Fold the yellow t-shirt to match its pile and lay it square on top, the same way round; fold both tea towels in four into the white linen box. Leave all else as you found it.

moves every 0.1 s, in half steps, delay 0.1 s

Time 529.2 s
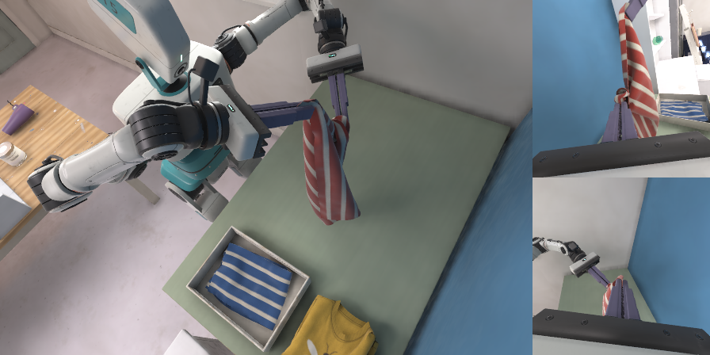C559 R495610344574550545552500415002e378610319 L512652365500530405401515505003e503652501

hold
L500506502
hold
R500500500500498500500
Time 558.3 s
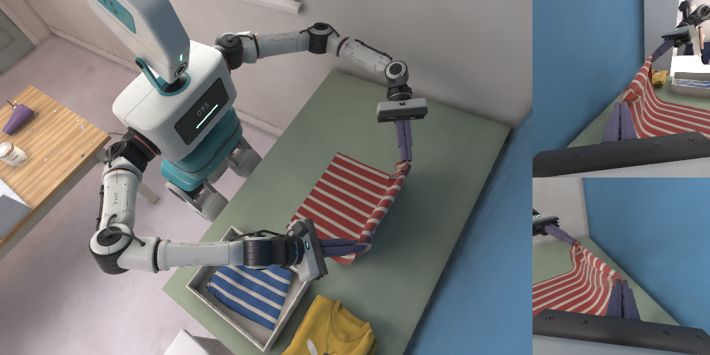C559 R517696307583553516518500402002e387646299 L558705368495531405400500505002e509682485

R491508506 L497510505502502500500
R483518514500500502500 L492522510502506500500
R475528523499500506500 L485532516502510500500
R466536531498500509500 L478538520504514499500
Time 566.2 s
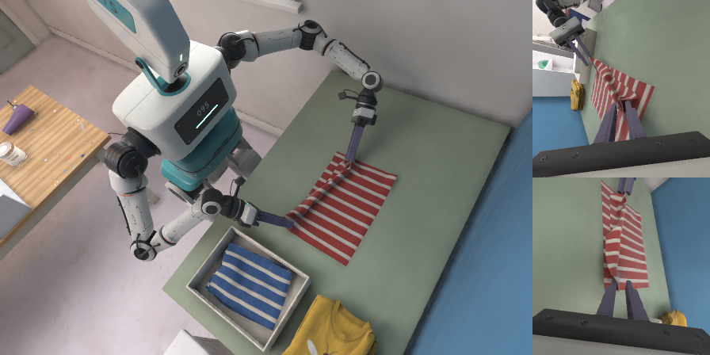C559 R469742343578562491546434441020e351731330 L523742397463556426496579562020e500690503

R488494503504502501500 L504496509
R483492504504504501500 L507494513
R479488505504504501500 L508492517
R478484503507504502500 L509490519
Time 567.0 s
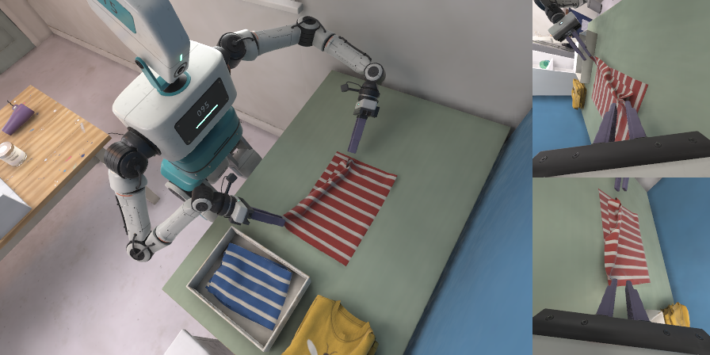C559 R463737343576565493544441433020e349730329 L526739404464557426497579562028e498687507

R495480495522514505512 L510484516504496485504
R495478495524516506500 L508484517504496483500
R495478495525516508503 L508482517504496483503
R495478495525516508500 L508480517504496483500
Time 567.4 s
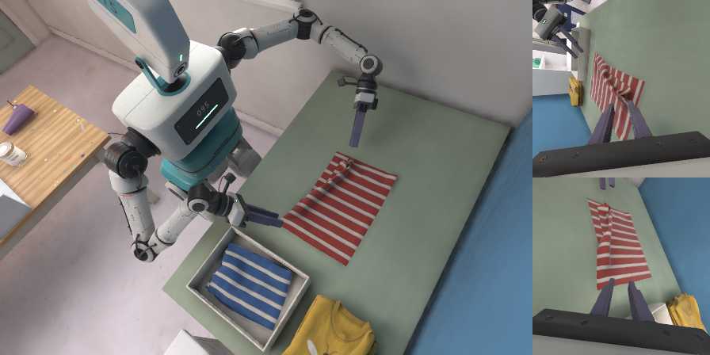C559 R461732342573569496538456419035e355731329 L528735408473563427504576564035e496682512

R495478495524516506503 L508480517506496482503
R497476495526516506500 L508480517506496482500
R497476495524516506500 L508478517504496483500
R497482497518512506500 L507482513503498487500
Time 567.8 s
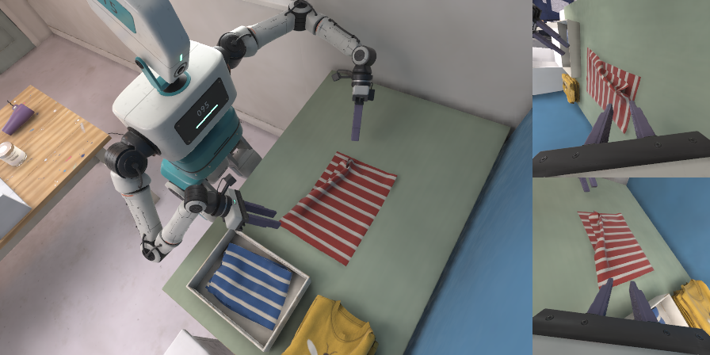C559 R460727341569573502529475408038e363731328 L530730411484569429513573568038e493676518

R498488499513508503500e516494490 L504488507502498491500
R500492498e505494488 L501494504
R500498500500500500503e503496495 L500498502500500500503
R500500502500500500500 L500500500
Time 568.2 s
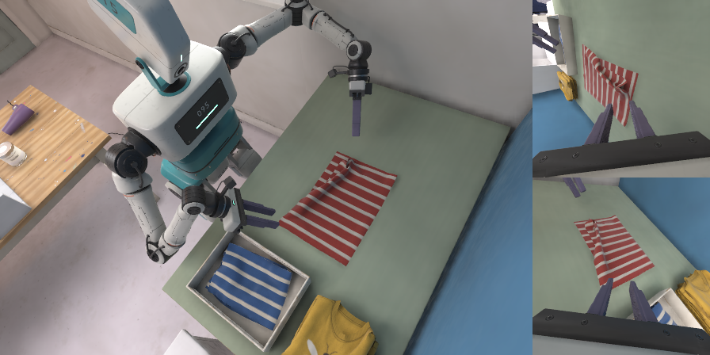C559 R460724341567574504525483405038e366730326 L531728413489571430516571569038e492675519

R500500500
hold
R500500500500500500503
R500500500500500500503
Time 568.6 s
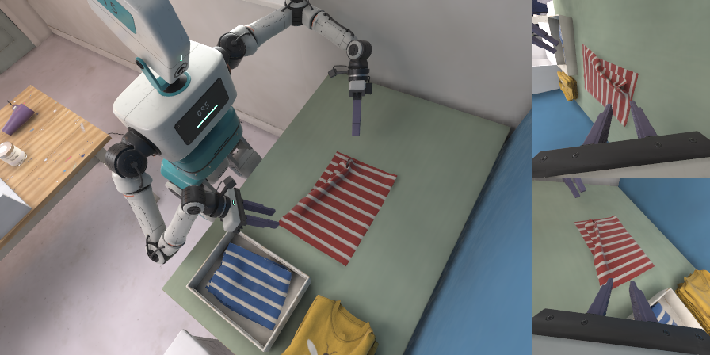C559 R460724341567574504525483405038e366730327 L531728413489570430516571569041e492675519

R500500500500500500503
R500500500500500500503
hold
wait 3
Re496494493
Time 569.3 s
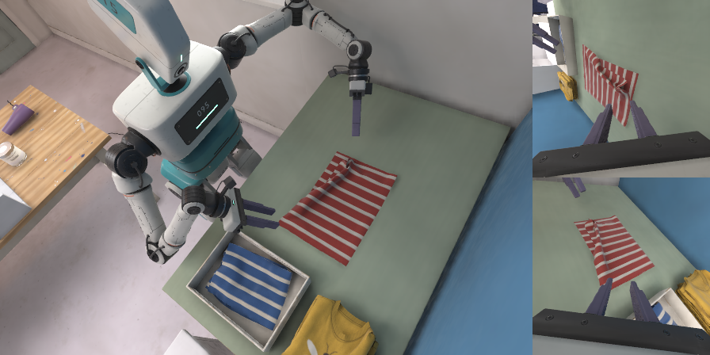C559 R460724341567574504525483405041e366730327 L531728413489570430516571569041e492675519

R502500500e483474465
Re471452439
Re468440434
Re468436438
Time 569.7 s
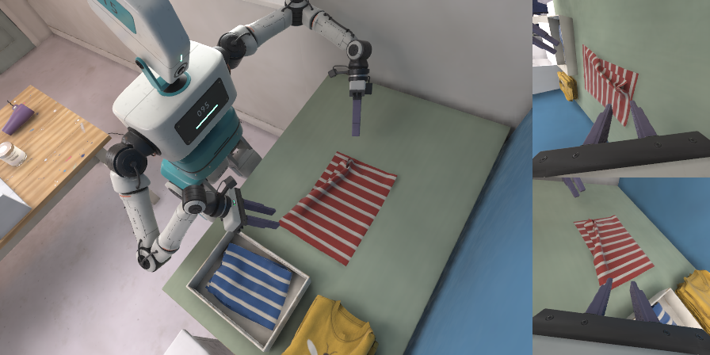C559 R460724341567574504524483405041e361721316 L531728413489570430516571569041e492675519

Re472432443
Re476432450
Re481432455
Re484432461
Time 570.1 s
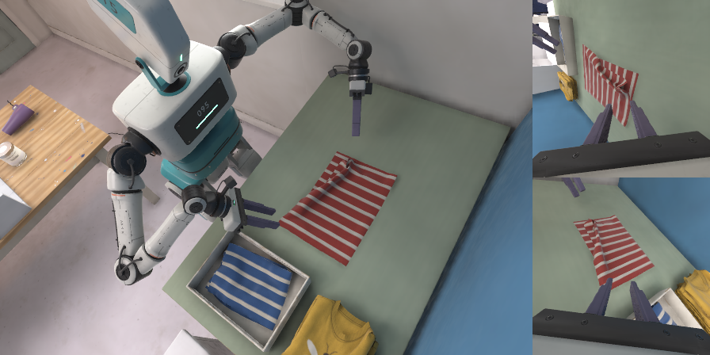C559 R460725341567574504524482405041e356706304 L531728413489570430516571569041e492675519

Re486434466
Re489436472
Re494440477
Re495444481
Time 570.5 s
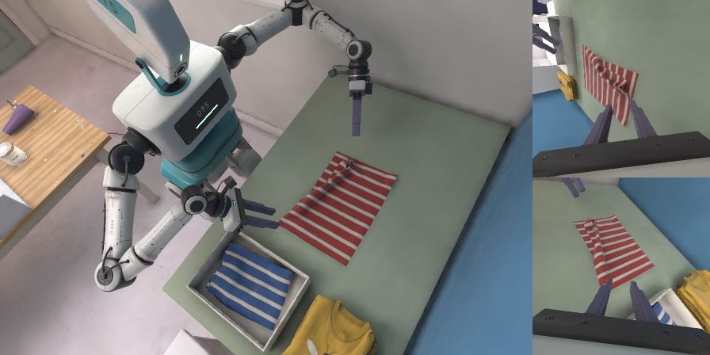C559 R460724341567574504524483405041e354693298 L531728413489570430516571569041e492675519

Re498444484
Re499448486
Re497454488
Re502452491
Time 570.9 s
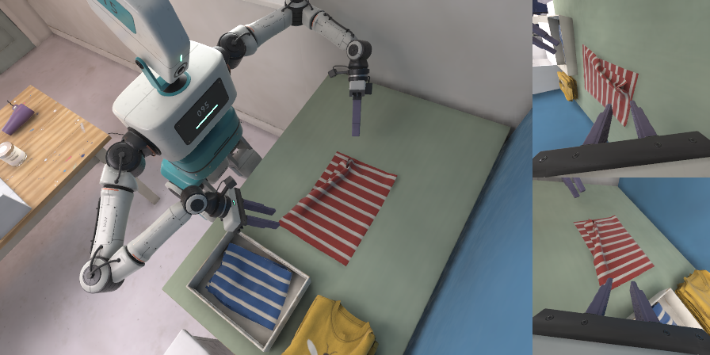C559 R460725341567574504525483405041e354681295 L531728413489570430516571569041e492675519

Re504452493
Re502454493
Re503456495
Re505456497
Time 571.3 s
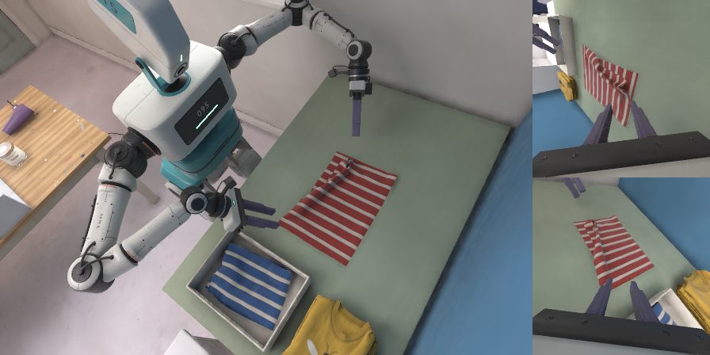C559 R460725341567574504525483405041e354671293 L531728413489570430516571569041e492675519

Re507456496
Re506456501
Re511456502
hold
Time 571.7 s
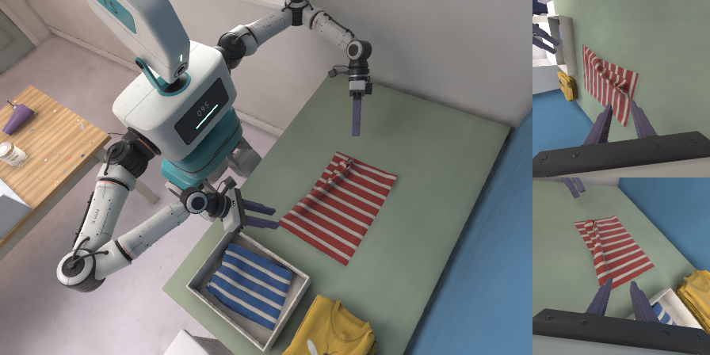C559 R460725341567574504525483405041e356661293 L531728413489570430516571569041e492675519

hold
hold
hold
R501500504503504503500 L495500497503504497500
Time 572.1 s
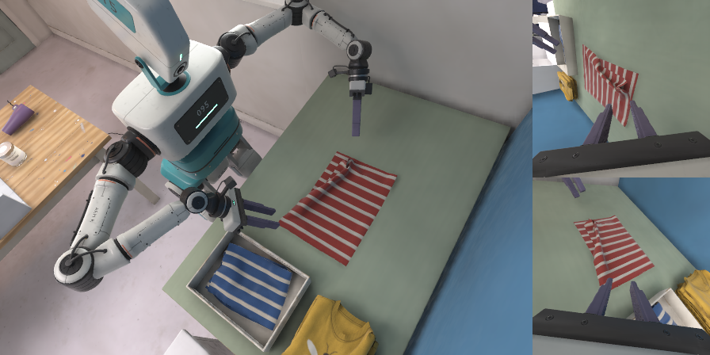C559 R460725341567574504525483405041e356661293 L531728413489570430516571569041e492675519

R501502506504510509500 L490500494509506494500
R502506508508516515500 L486502491512510491500
R505510511510520516500e551482500 L481502490516512490497
R505510513512522518500 L479504491518512489500
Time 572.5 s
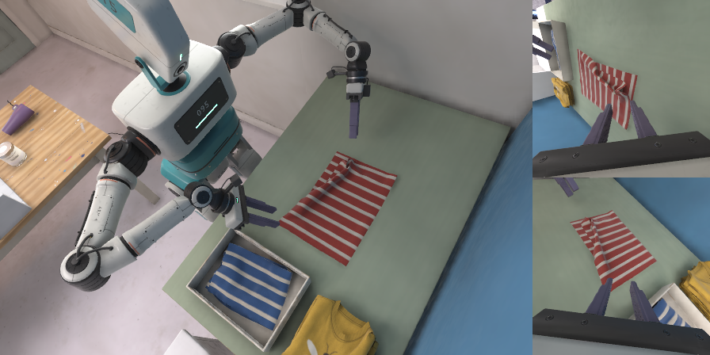C559 R460726343560580501515490402041e365658293 L527729411489577437525563573041e494676516

R503512514513522520500 L479504491518512489500
R505512511511522518500 L481504490518514489500
R505514511511522518500 L483506490518514489500
R505516511512522518500 L485508487516512490500
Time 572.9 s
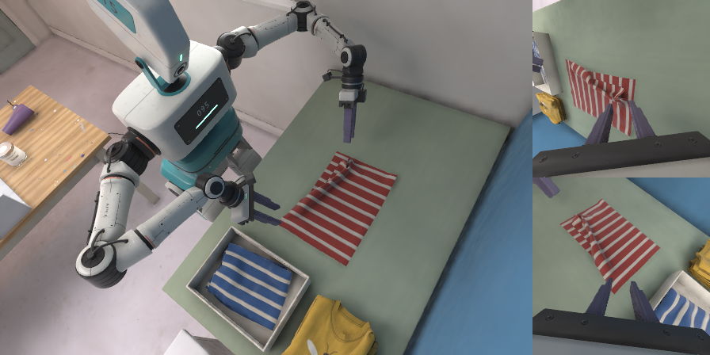C559 R461729345548588499498500400041e376656294 L523730409490586450537550578038e498678510

R505514511512522518500 L485508489516512488500
R502516510511522520500 L487508489518514488500
R502518510511520520500 L487508489518514489500
R504518509511522518500e538494511 L489510488519514491500
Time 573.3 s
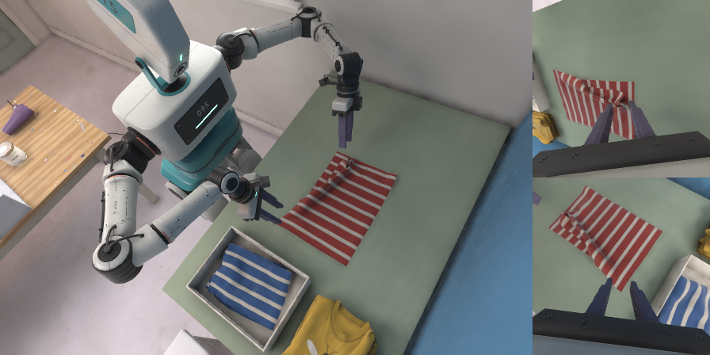C559 R462732348534594501481508402041e385656296 L520731406493592463549536579038e503680502

R504518509506522517500 L491510488519514491500
R504518509504522517500 L491512490520516491500e521498450
R504522509505524519500 L491516490521516493500
R504524507503524520500 L491518488521516495500
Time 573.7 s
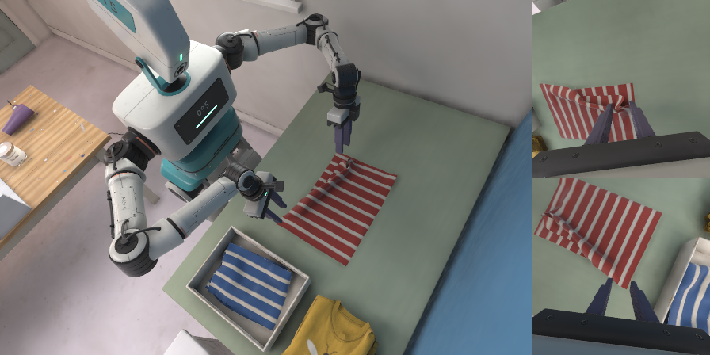C559 R463737350520598500462508408041e395655300 L518734404496597478560520577038e507680491

R504524507503524520500 L493520487521516495500
R504526507502524518500 L493520489521516493500
R504526507502522518500 L494522491521516493497
R503522505502518516500 L496518493515512494500
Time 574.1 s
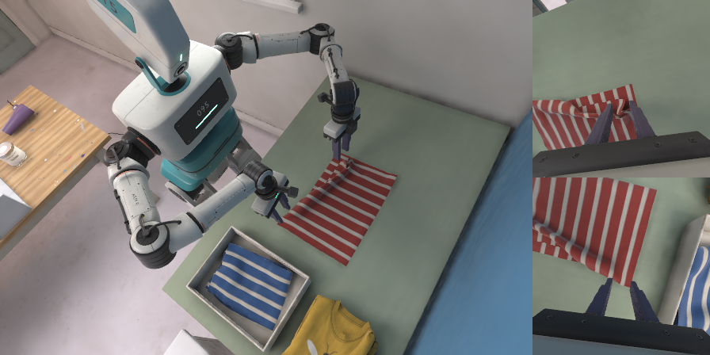C559 R464742351505600499446503416041e404658304 L517739401498600495570505571038e510681479

R503516503500514510500 L497514495512508497500
L498506499506504499497
hold
R500500500500500500500 L500500500
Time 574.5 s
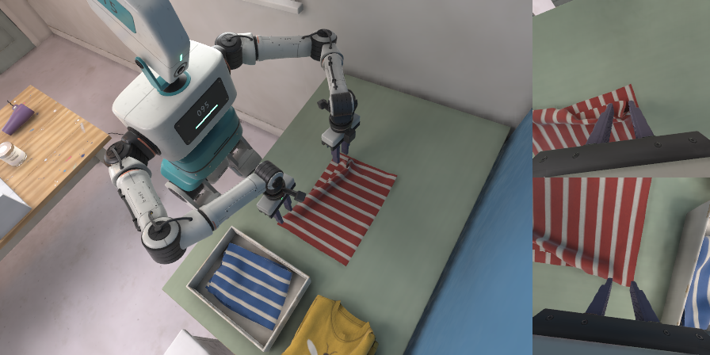C559 R464744352501600499440500420041e407659306 L516741401500600500573500569035e510682475

hold
hold
hold
R500506502 L501508498
R502514501 L503518497
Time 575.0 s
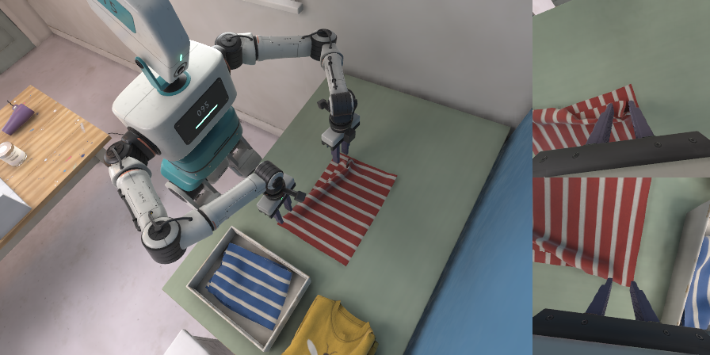C559 R464745352500600499440500420041e407659306 L516741400500600500573500569035e510682475

R502520500 L505526495
R500522500 L505528495
R500520500 L503526495
R500518500 L501524498
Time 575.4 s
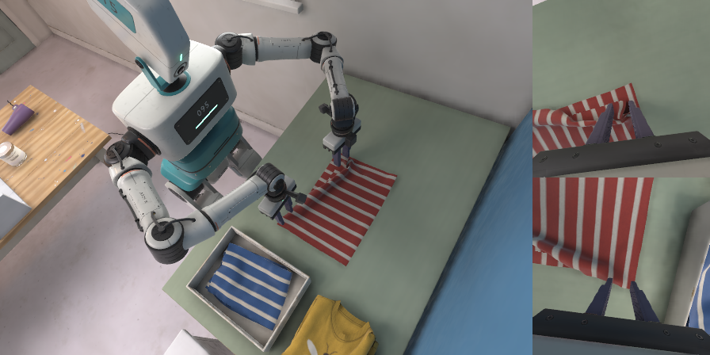C559 R464749352500600500440500420041e408662307 L517746399499600500573500569035e510684474

R500514500 L500520500
R500512500 L500516500
R500508500 L500510500
R500504500 L500506500
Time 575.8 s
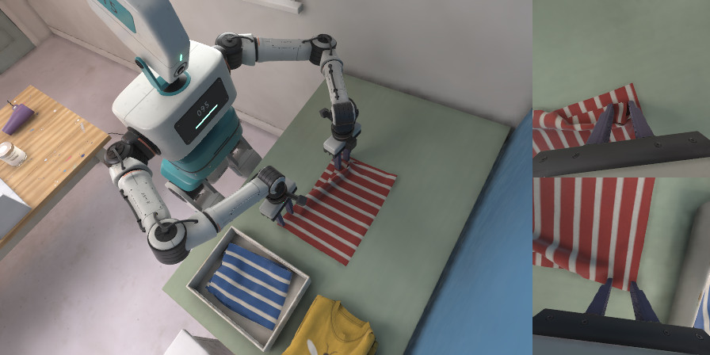C559 R465752352500600500440500420041e408663307 L517751399500600500573500569035e510686474

R500506500
hold
hold
R500506502500500500494 L500500500500500500495
R503506503500500500490 L498500499500500500490
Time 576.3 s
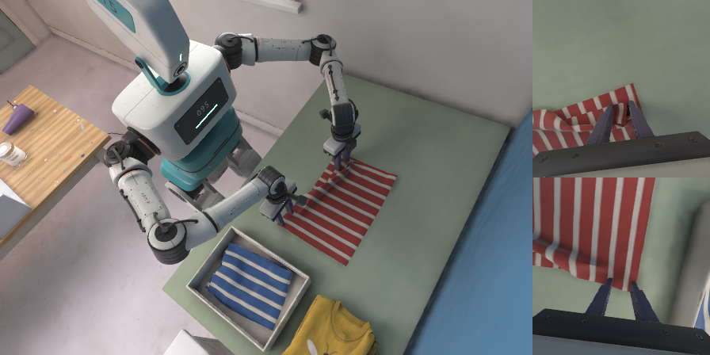C559 R465752352501600499440500420041e408663307 L517751399500600500573500569035e509686474

R503506505500500502490
R503506505500500502490 L499500496500500500493
R503506505 L499500496
R501506504500500500490 L500500498500500500494
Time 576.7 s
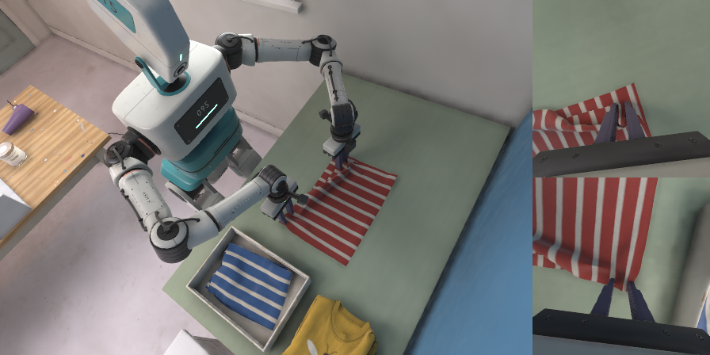C559 R465752353500600499440500420031e410663307 L517751399500600500573500569018e509686474

R501506506500500500490 L500500498
R503506505500500500490 L499502496500500500495
R503506505
R501506504500500502490 L498500499500500500495
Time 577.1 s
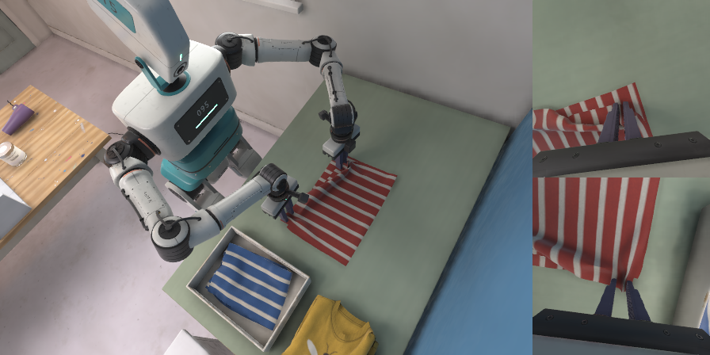C559 R466752354501600499440500420021e410663308 L517751398500600500573500569011e509686473

R503506505502500501490 L498500499500500500495
R503506505502500500490 L500500498
R500506502500500500494 L500500498
R499506502500500500494
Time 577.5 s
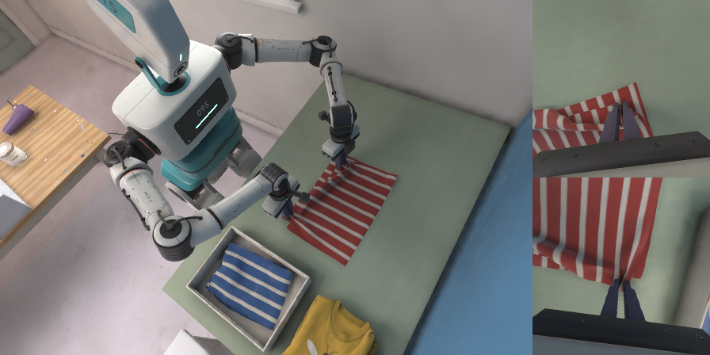C559 R467752355501600500440500420005e411664308 L516751398500600500573500569009e509686473

hold
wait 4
R500504500
R506496499501502498500 L504490499497496503500
R513484493503506495500 L506480501493490504500
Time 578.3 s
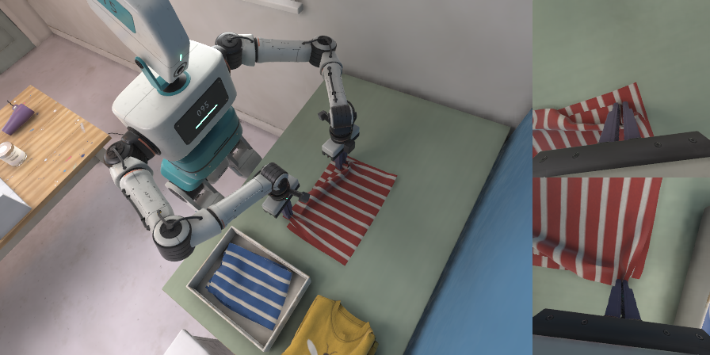C559 R467751355501600500439501420003e411663308 L516750398499600499572501569009e510686473

R520470489506512492500 L509468502489484505500
R523460486508516490500 L510460500487482505500
R525458484507518488500 L512460499485480508500
R525460484507518488500 L514462499483478508500e499484531
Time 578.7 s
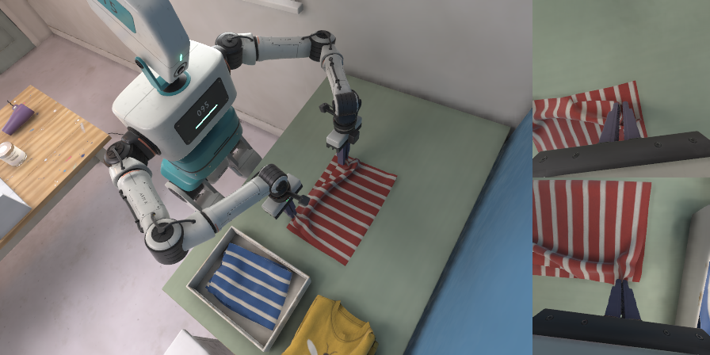C559 R472744352509600505431509428003e406661305 L519742398496599489562511578009e509684479

R525464486509516487500 L514464497486478510500
R525466486510518489500e481486490 L514466497486478510500
R523468486510520491500 L513470495488476511500
R521470487511520493500 L513474495489476513500
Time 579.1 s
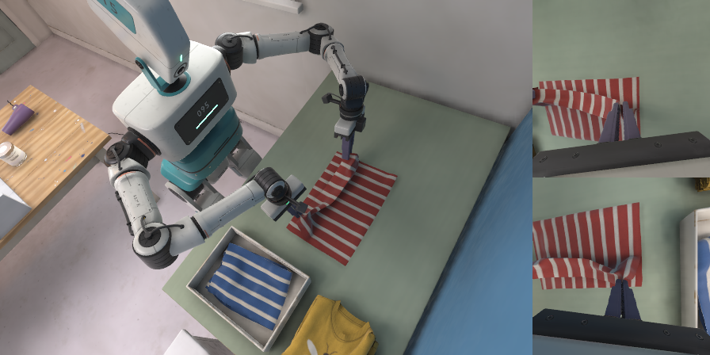C559 R477736348518598510423520439003e402658303 L522735397492597477546524586009e509682484

R523472484511520493500 L515474494489476513500
R523472484511520493500 L515474494491474513500
R521472487511520493500 L515474494491474513500
R521474487511520493500 L517476492489476513500
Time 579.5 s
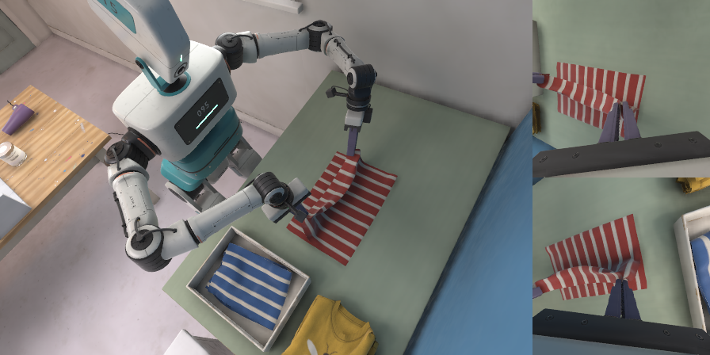C559 R482729345525596515416529454003e399658301 L525729396488594468525534590009e508681487

R521476487510522491500 L517478492489474513500
R520478487510522491500 L517480492491474513500
R517480486511520493500 L516480490491476513500
R520482487511520493500 L516484488491476513500
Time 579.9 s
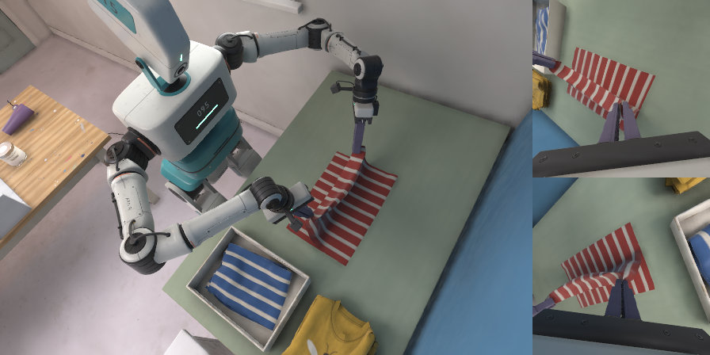C559 R487724342533593518412537471003e396658300 L529724394486589458504543590009e508681489

R516486490509516494500 L514488490492480510500
R510490491507510496500 L509492494494486508500
R505496495503506497500 L503496497
L502500500498498500500
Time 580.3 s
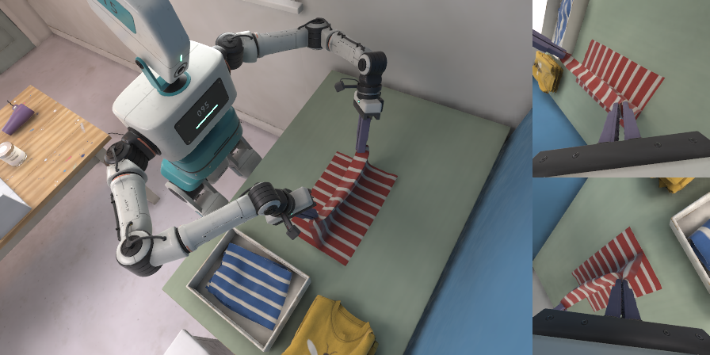C559 R489722340538591520411541481003e394659299 L531722392485587452491547588009e508681490

hold
hold
hold
hold
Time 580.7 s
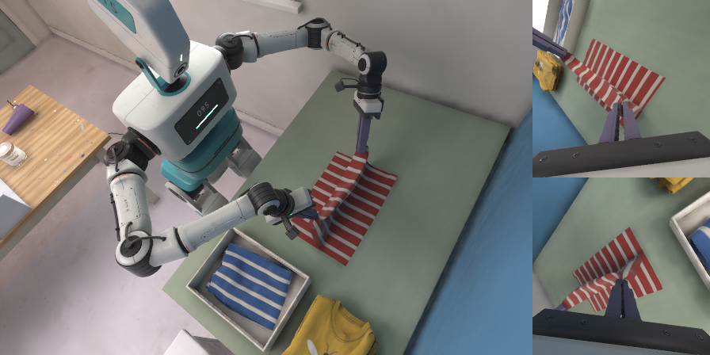C559 R489722340538591520411541481003e394658299 L531722392485586452491547588009e507681490

hold
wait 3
R507488494501504498500 L505488497498496500500
R518474488503506495500 L512474491496490501500
R528462479504510493500 L521460485492486502500
